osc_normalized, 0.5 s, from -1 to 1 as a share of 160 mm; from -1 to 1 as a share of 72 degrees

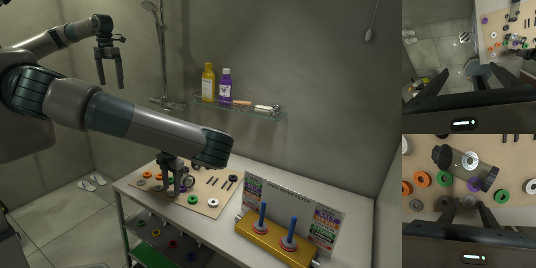R 445 -287 36, 0 0 -100, -12 -99 0, 60. L 490 103 445, 0 0 -100, 0 -100 0, 128. Base. Camera -158 -860 678, 75 52 -41, 57 -82 1

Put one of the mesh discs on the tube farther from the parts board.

[0.004, 0.003, -0.048, 0.000, 0.003, 0.000, 0.40, 0.000, 0.000, 0.000, 0.000, 0.000, 0.000, -1.00, 0.000, 0.000, 0.000]
